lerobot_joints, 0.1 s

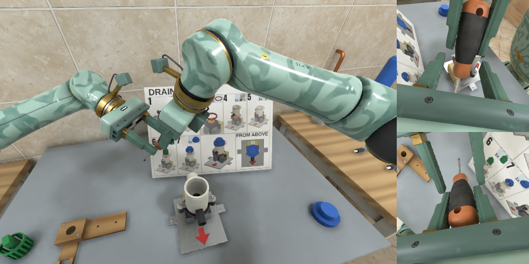R joints 105 7 -74 94 -121 94 -15, 475 117 236, 13 45 -89, 96 -27 1, 33. L joints 85 55 -68 97 -67 87 -95, 481 145 216, -23 -85 -46, -97 26 0, 54. Torso joints 241. Base. Head 8 39. Camera 194 12 486, 77 10 -63, 13 -99 0
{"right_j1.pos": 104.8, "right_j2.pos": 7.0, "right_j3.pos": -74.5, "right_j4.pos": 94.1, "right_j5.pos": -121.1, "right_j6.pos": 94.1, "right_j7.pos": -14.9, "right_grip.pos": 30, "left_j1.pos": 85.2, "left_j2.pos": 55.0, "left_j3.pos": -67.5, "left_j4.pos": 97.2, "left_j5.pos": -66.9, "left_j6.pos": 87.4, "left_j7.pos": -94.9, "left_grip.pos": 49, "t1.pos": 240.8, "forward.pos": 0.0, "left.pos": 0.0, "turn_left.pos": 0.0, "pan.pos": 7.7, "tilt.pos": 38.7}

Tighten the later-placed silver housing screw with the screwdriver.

{"right_j1.pos": 104.8, "right_j2.pos": 7.0, "right_j3.pos": -74.4, "right_j4.pos": 94.2, "right_j5.pos": -121.1, "right_j6.pos": 94.1, "right_j7.pos": -14.9, "right_grip.pos": 0, "left_j1.pos": 85.1, "left_j2.pos": 54.9, "left_j3.pos": -67.6, "left_j4.pos": 97.0, "left_j5.pos": -67.0, "left_j6.pos": 87.5, "left_j7.pos": -95.0, "left_grip.pos": 12, "t1.pos": 240.8, "forward.pos": 0.0, "left.pos": 0.0, "turn_left.pos": 0.0, "pan.pos": 7.6, "tilt.pos": 38.7}
